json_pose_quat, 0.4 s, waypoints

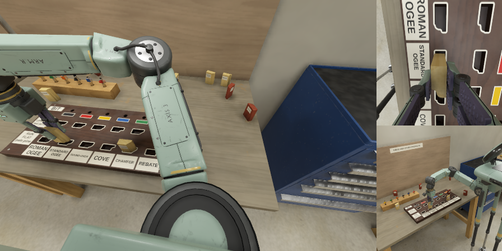R 431 493 97, -1 1 -100, 100 2 -1, 18. Base. Head 9 52. Camera 231 11 470, 61 9 -78, 15 -99 0
{"arm": {"position": [0.431, 0.493, 0.097], "rotation": [0.007, -0.701, -0.713, 0.000], "gripper": 0.018}, "base": [0.000, 0.000, 0.000], "head": [0.150, 0.900]}

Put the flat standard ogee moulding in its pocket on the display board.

{"arm": {"position": [0.432, 0.493, 0.088], "rotation": [0.008, -0.698, -0.717, 0.000], "gripper": 0.000}}
